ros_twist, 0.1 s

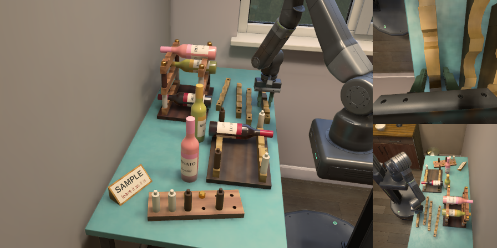R 335 -348 16, 0 0 -100, 100 8 1, 36. Base. Camera 452 985 757, 15 -82 -55, -98 -19 1

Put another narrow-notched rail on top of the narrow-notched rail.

twist: {linear: {x: 0.001, y: 0.000, z: 0.000}, angular: {x: 0.02, y: 0.05, z: 0.00}}
gripper: {position: 0.036}
cmd_vel: {linear: {x: 0.000, y: 0.000}, angular: {z: 0.00}}
